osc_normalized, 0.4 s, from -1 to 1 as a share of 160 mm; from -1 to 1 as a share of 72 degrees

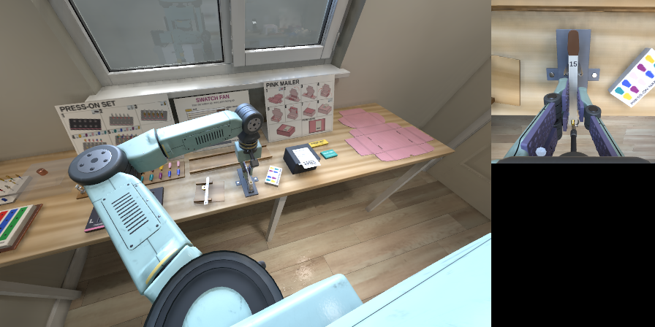R 620 -184 77, 0 0 -100, -9 -100 0, 10. Base. Camera 230 -28 589, 63 -24 -74, -35 -94 0

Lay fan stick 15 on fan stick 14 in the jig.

[0.001, 0.000, -0.006, 0.000, 0.001, -0.007, 0.57, 0.000, 0.000, 0.000]
